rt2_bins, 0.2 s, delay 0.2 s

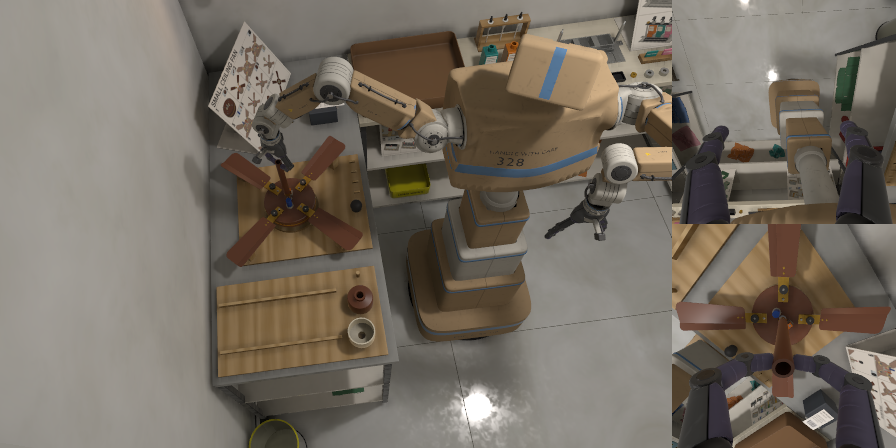R -106 -724 295, 0 0 -100, -70 -71 0, 16, tips 0 -17 129, 0 15 130. L 282 91 363, 0 0 -100, 0 -100 0, 126, tips 0 75 146, 0 -74 147. Base. Camera 881 -551 1754, -46 -1 -89, 11 99 -7

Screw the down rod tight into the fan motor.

0 128 128 124 128 128 128 253 128 128 128 128 128 128 128 128 128 128 128 128 0 128 128 128 128 128 128 128 128 128
